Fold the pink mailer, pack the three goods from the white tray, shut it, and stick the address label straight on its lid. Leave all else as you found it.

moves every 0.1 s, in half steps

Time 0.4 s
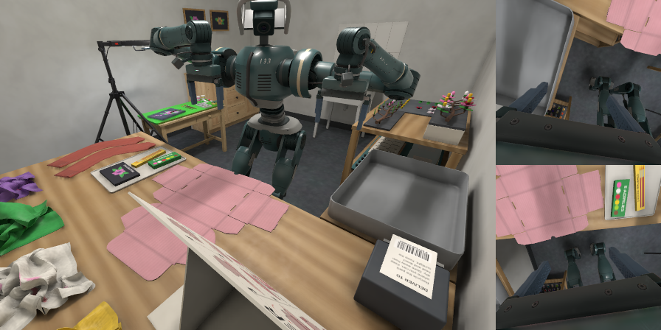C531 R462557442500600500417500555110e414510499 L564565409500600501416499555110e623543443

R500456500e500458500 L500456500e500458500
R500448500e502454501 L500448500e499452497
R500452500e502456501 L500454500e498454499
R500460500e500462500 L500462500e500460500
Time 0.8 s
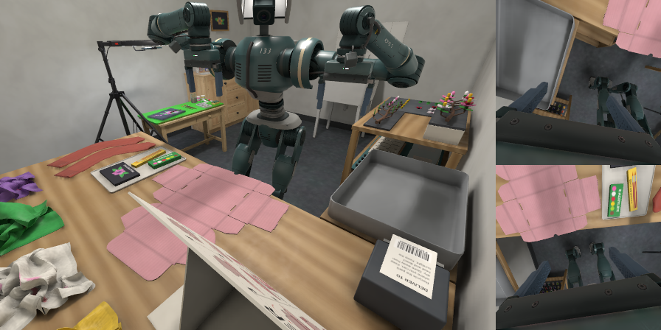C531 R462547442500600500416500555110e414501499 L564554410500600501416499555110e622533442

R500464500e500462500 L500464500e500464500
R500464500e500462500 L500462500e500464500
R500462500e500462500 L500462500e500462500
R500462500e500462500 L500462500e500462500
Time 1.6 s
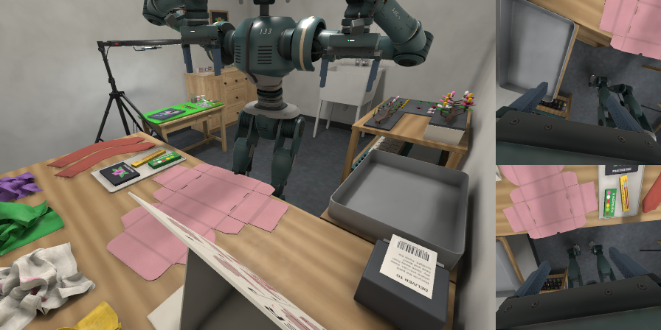C531 R462532442500600500417500555110e414484499 L564539410500600501416499555110e622517442

R500498500
hold
hold
hold
hold
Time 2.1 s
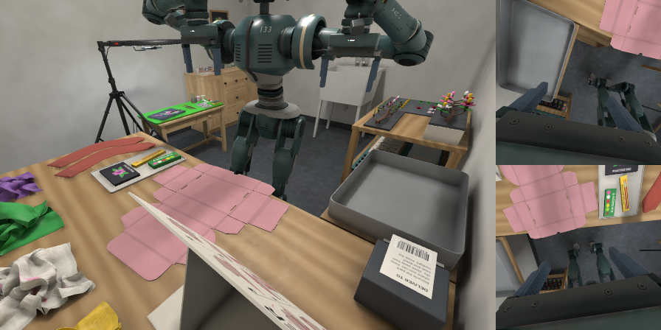C531 R462532442500600500417500555110e413484499 L564539410500600501416499555110e623517443

R502500501501500498500
R508502501500504494500
R516504501499508489500
R525504502499510483500
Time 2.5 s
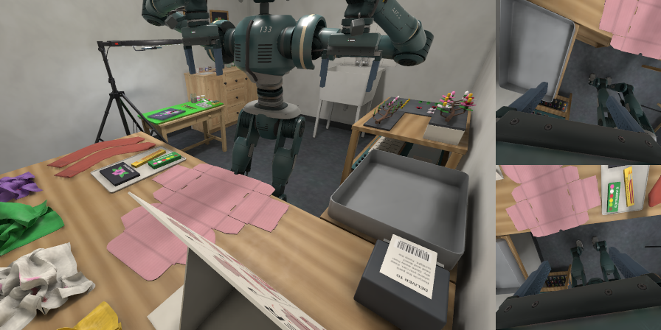C531 R465533443506600500419505558110e413485499 L564539409500600501416499555110e623517443

R535502501500514475500e492506506
R544502501501520469500e489508509
R550498501503524463500e484514510
R556492501506528456500e480522510
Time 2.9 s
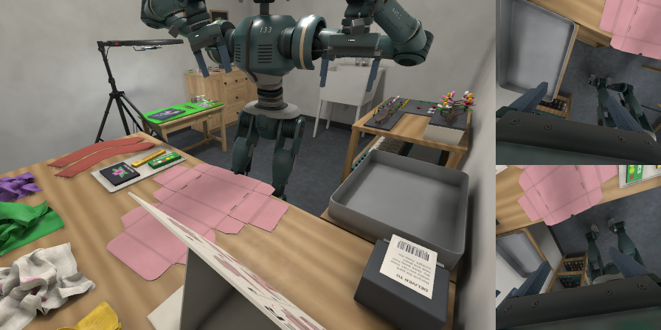C531 R475532443531595499433523571110e410487501 L564539409500600501416499555110e623517443

R563482501509534451500e477524514
R563472499513540445500e477526514
R562462497519544439500e476528516
R557450493525548434500e472532521
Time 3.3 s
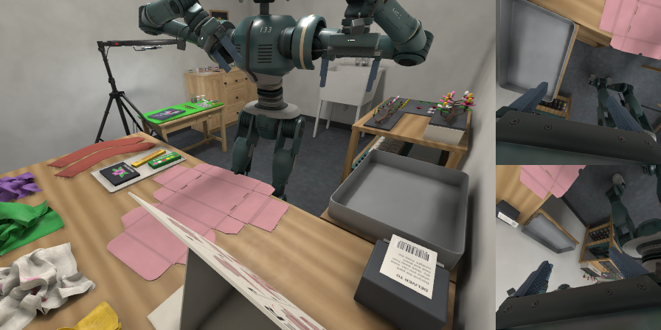C531 R487527443563578495466534588110e405493504 L564539409500600501416499555110e623517443

R548436486531552430500e475532519
R536426478538554426500e474534523
R518420470545556424500e473540525
R496418461553556420500e475540526
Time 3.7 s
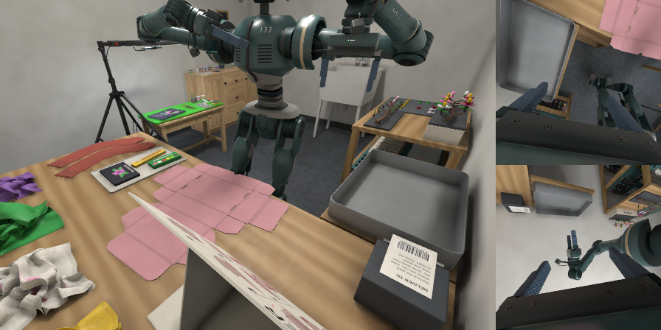C531 R495509437592532476524502597110e400500509 L564539409500600501416499555110e623517443

R473420454560556416500e476536530
R450428446565556414500e474538536
R426444441568556410500e476542536
R406466439571554407500e477544539
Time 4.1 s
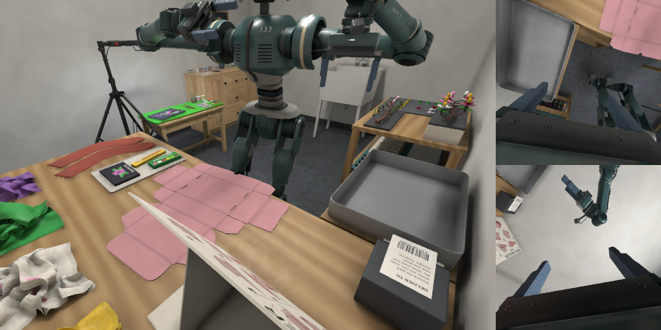C531 R484496427585497448541442571110e394508516 L564539409500600501416499555110e623517443

R388492442574552406500
R376518448576552405500
R370546459576552405500
R370574474574554406500
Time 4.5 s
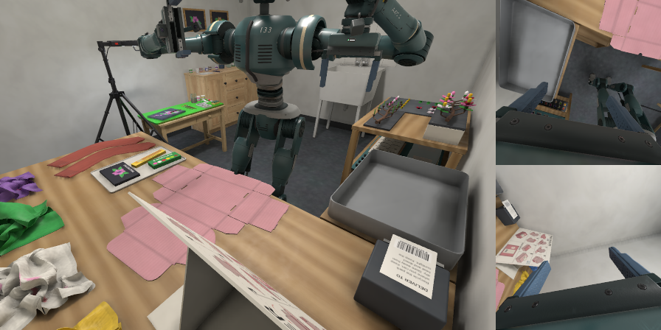C531 R455501414544491411488401504110e390516525 L564539410500600501416499555110e622517442

R375598492573554410500
R383618513572554412500e490522545
R397630534570556417500
R413638556568556423500
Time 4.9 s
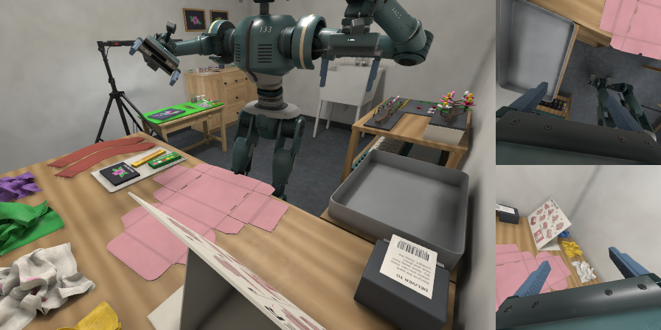C531 R430528419509527404426437475110e388522535 L564539410500600501416499555110e623517443

R430640574567558429500
R448634591564558436500
R463622604562556444500
R475610612559552452500
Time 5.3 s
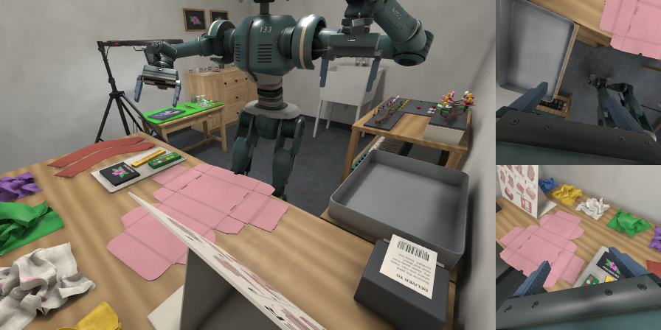C531 R420556440494569428401487496110e387526544 L564539409500600501416499555110e623517443

R486596617557550459500e499510535
R494580618555546467500e500512532
R499562615552542475500e503512524
R505550609548536480500
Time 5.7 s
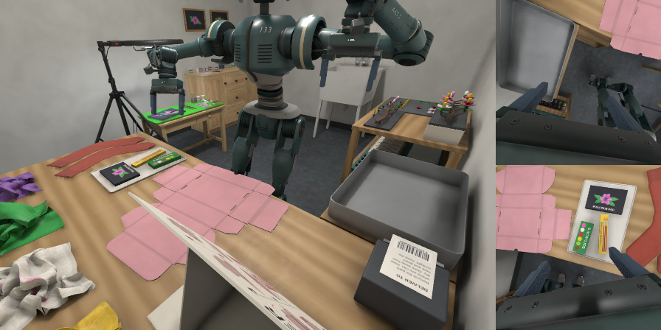C531 R418573466495593463404506529110e387528552 L564539409500600501416499555110e622517443

R507538599543532484500
R508526588538528487500
R508518574532522491500
R506512561527518494500
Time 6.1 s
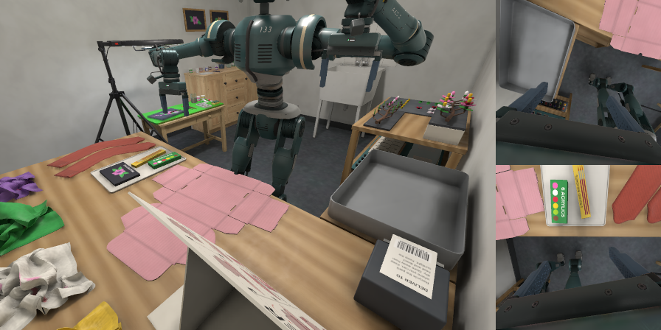C531 R420578484499600490413503548110e387528556 L564539410500600501416499555110e623517443

R506508548520514496500
R504504533513508498500e502506507
R500502519509504499500
hold
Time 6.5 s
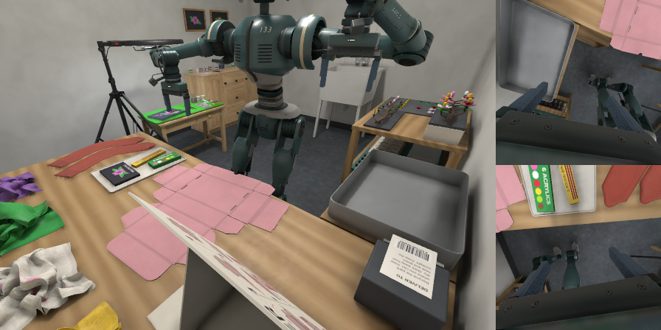C531 R421579491500600500416500554110e388529558 L564539410500600501416499555110e623517443

R500500500
hold
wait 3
L500504500500498500500
L497508501502496501500
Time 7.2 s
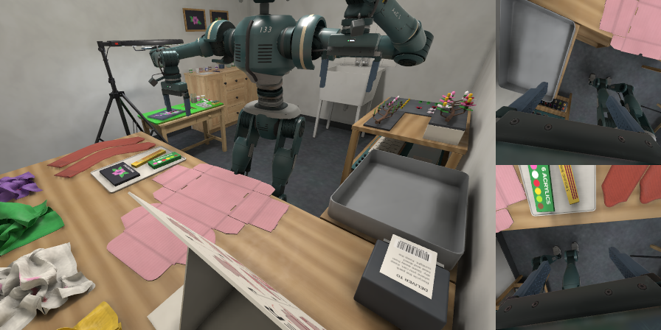C531 R421579491500600500416500554110e388529558 L564540410500600501416499554110e623517443

L497512501501496503500
L497514501503494503500
L496518501503492503500
L493522502505492506500e499524502
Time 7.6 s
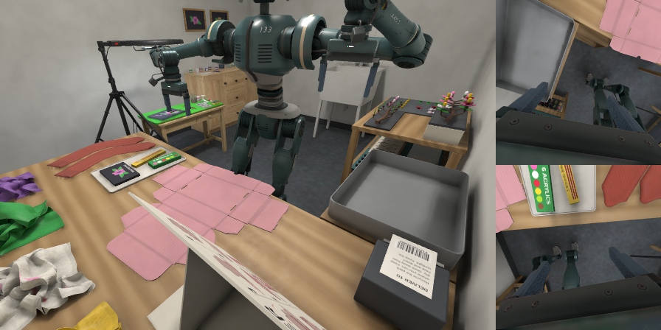C531 R421579491500600500416500554110e388528558 L563543410498600502414497550110e623519443

L489528503505490506500e494526498
L485530501505490506500e496526499
L482532505506490506500e494528498
L477534507506490506500e494532498
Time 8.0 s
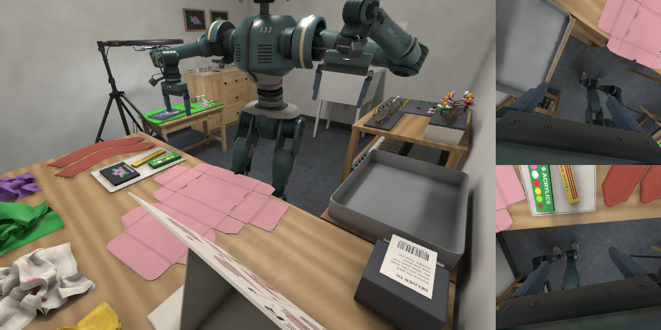C531 R421579491500600500416500554110e388529558 L560549410493600506410491543110e622525443

L470536507506490506500e489532494
L466538508508492507500e486536491
L459538510508492507500e483536488
L452536514508494509500e477536486
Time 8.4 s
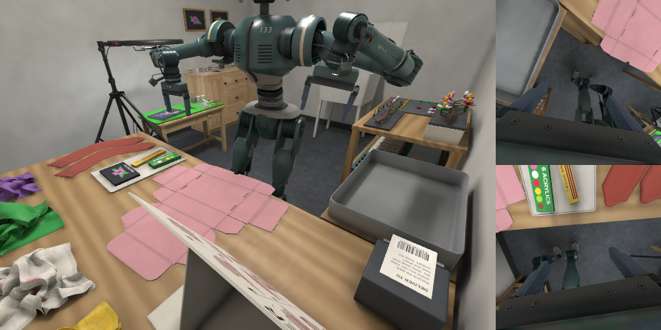C531 R421579491500600500416500554110e388529558 L551559413487598512408483536110e619532441

L446534517508496509500e475536486
L440534519508496507500e469534480
L435532519507498504500e464530474
L432528523505500504500e464528474
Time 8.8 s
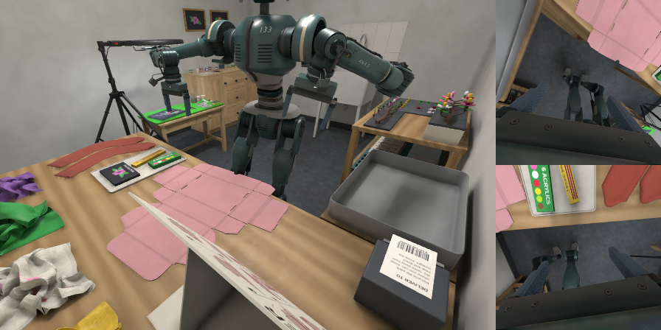C531 R421579491500600500416500554110e388529558 L539565416483597517408478534110e612539436

L432524529505502504500e460522473
L432522531505504504500e457518472
L431520533503506503500e455510469
L435518534500506500500e454502467
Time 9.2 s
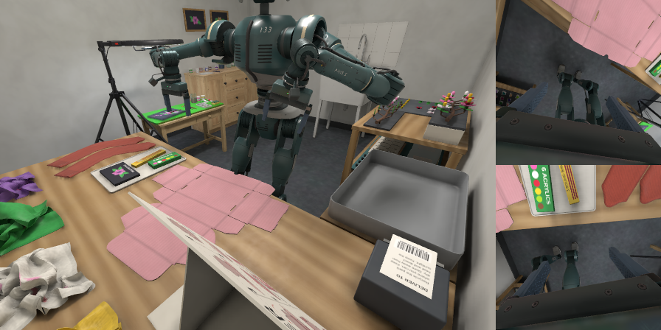C531 R421579491500600500416500554110e388529558 L521571424482596520410475536110e602543430

L439514535498508499500e451498468
L442512536499508497500e450494467
L449512536497508497500e451488470
L456512532495508496500e452484472
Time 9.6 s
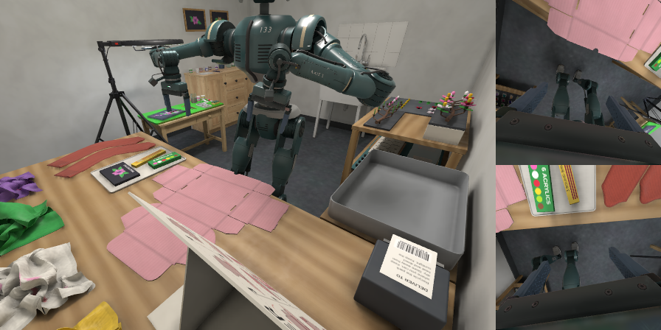C531 R421579491500600500416500554110e388529558 L509573431486597518412479543110e591542422

L461510530493508496500e454480473
L468510528492508493500e456476473
L473510525492506493500e459474477
L479512521492506493500e462474480
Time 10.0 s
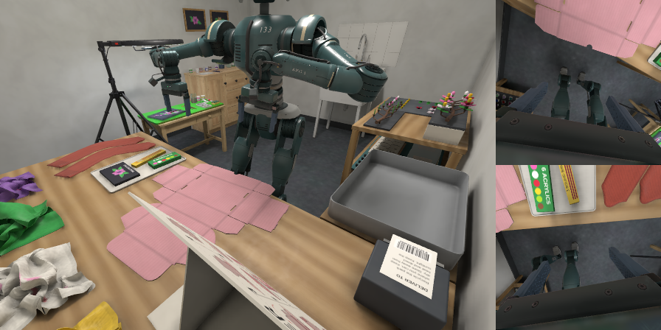C531 R421579491500600500416500554110e388529558 L502576437492599512414487549110e581537416

L484510516492506493500e468470482
L489510513491504495500e471472487
L493508510491504495500e474476490
L496508507491504495500e478478491
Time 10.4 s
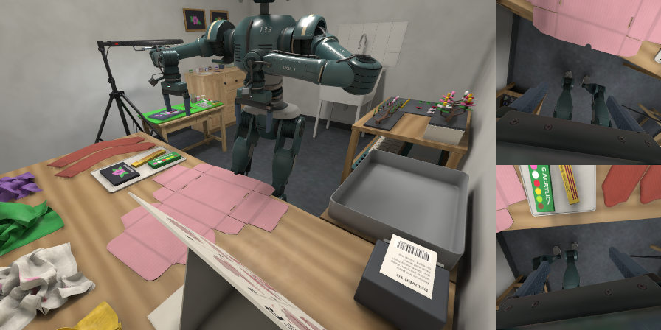C531 R421579491500600500416500554110e388529558 L500578440497600505415494552110e574531413

L496508505493502496500e482478492
L499506504493502496500e481480494
L499504502495502496500
hold
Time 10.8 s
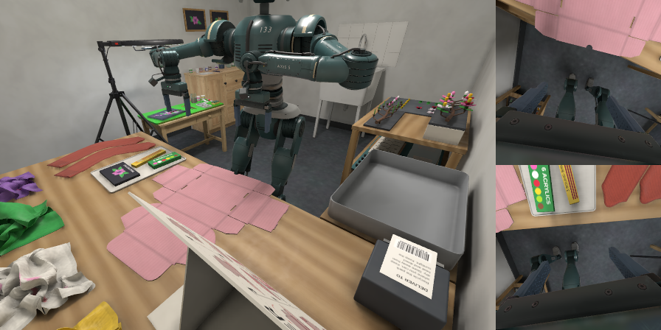C531 R421579491500600500416500554110e388529558 L499579440500600501416499554110e570527412

L500502500498500499500e496494499
hold
hold
hold
B502503500
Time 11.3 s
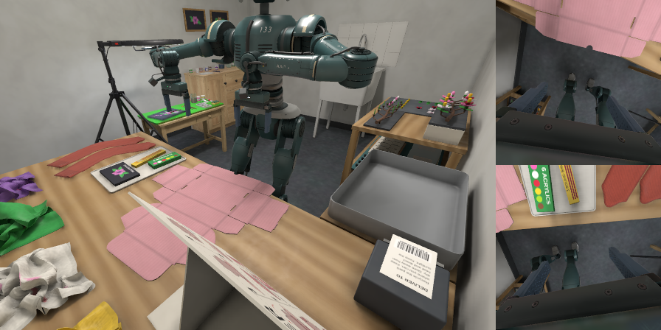C531 R421579491500600500416500554110e388528558 L499579440500600500416500554110e570527411

B505509500
B508515501
B511520501
B514525501
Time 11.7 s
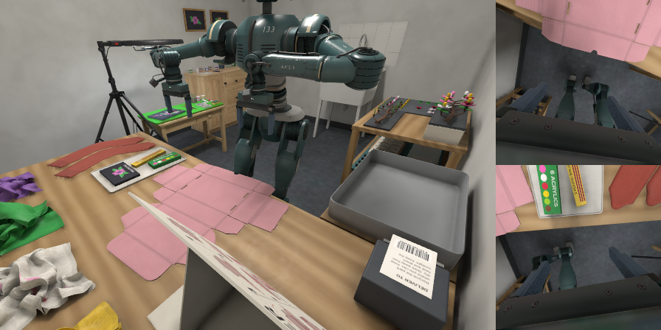C531 R424579485500600500416500553110e391528552 L503579434500600500416500554110e573527406

B517529501
B518533501
B519534502
B520535502
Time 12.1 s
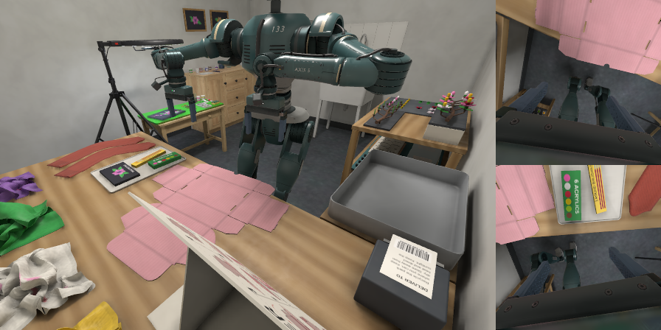C531 R431579470500600500415500553110e398529537 L511579420500600500415500553110e581527392

B520534501
B518533501
B517530501
B515527501
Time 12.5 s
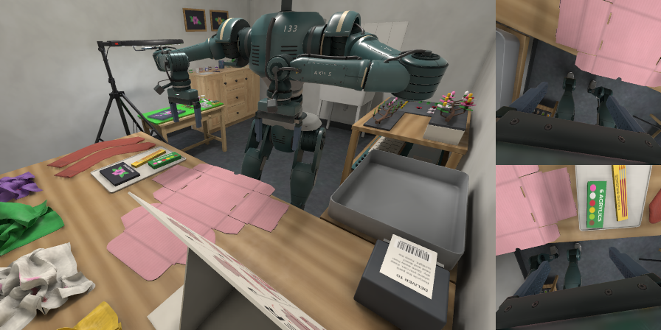C531 R438579456500600500415500553110e406529522 L518579407500600500415500553110e589527377

B512522501
B509517501
B507511501
B503505500
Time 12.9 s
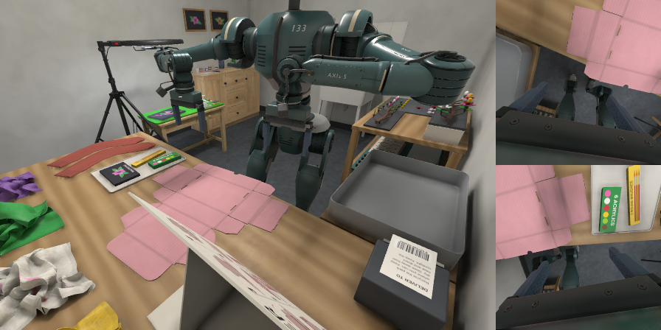C531 R444579446500600500415500553110e410529513 L523579397500600500415500553110e594527369

hold
hold
hold
hold
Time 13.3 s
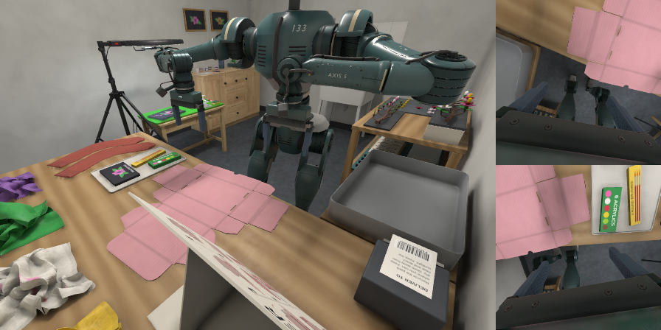C531 R444579446500600500415500553110e410528513 L523579397500600500415500553110e594527369

hold
hold
R499520497500500500460 L497520497500500500460
R496542492500500500460 L494544492500500500460
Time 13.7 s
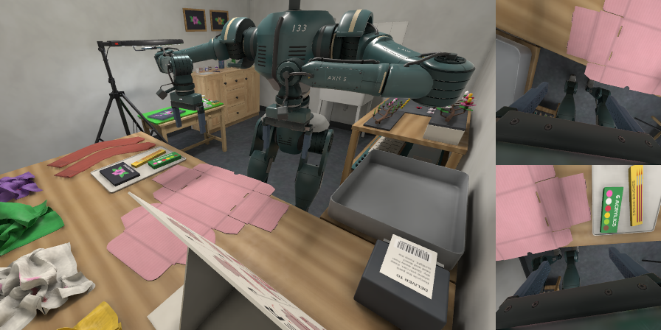C531 R444581446500600500415500553110e410529513 L523581397500600500415500553109e594528369

R493566489500500500460 L492566487500500500460
R492582487500500500460 L488582484498502499460
R490590484500500500460 L486592483498502499460
R490588484500500500460 L486590483500500500460
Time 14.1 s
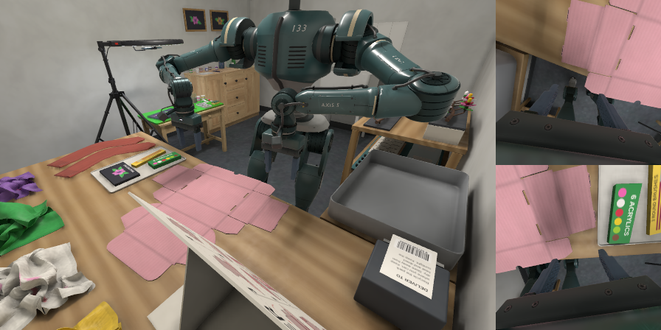C531 R442600443500600500415500553069e411536511 L520601393500600499416501554068e592535370

R493568489500500500460 L492570487500500500460
R496546492500500500460 L494546492498500499460e493512502
R497524495497500501460 L497524495497500501460
R499512497500500500460 L497510495499500502460
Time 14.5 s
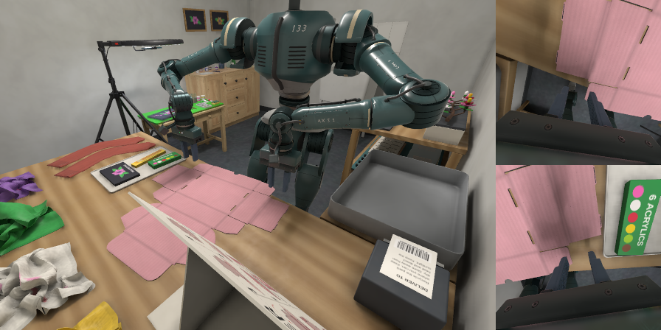C531 R441609441500600500415500553033e413540509 L519610391500600499416501554032e590540372

R500502500500500500463 L500504500500500500463
R500500500 L500500500
hold
hold
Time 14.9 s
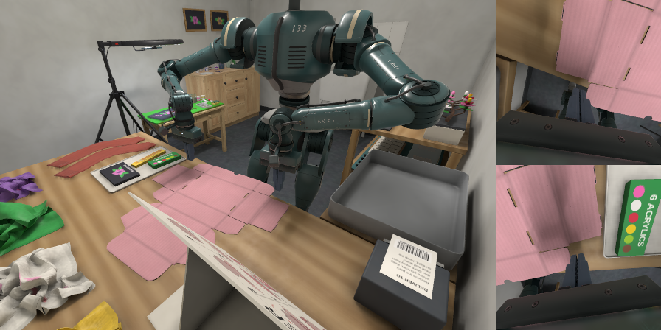C531 R441609441500600500415500553000e413540509 L519610391500600499416501554000e590540372

R500518500 L499518502
R500534500 L499536504500502500500
R502534501 L497536503
R505526497 L495526503
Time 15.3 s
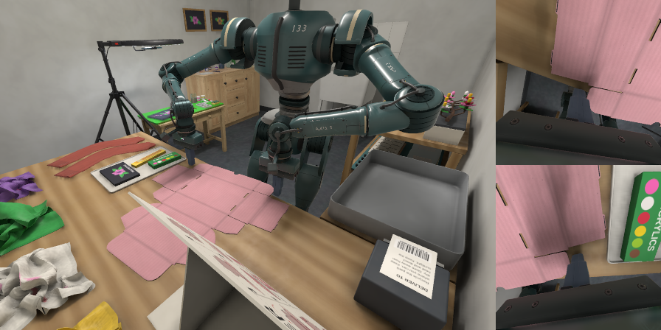C531 R441616441500600500415500553000e414543509 L518616392500600499416501554000e590543373

R510514495 L491514508
R515504492 L486506510
R513498492e500498487 L484500510
R506494494 L486496510502500501500
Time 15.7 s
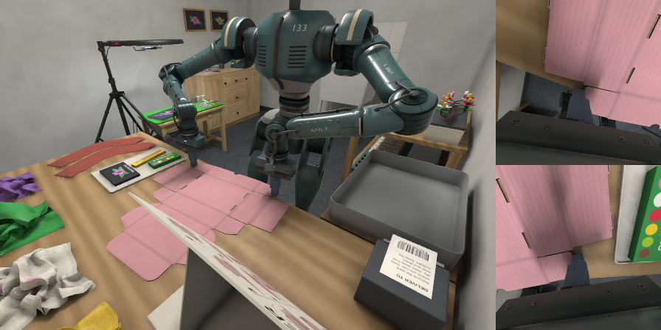C531 R443616440500600501415499553000e414544506 L517617393501600498416502554000e587544373

R508478494498500499500 L489480507
R515462492 L487462508
R521452486 L479452514
R524458484 L476456516
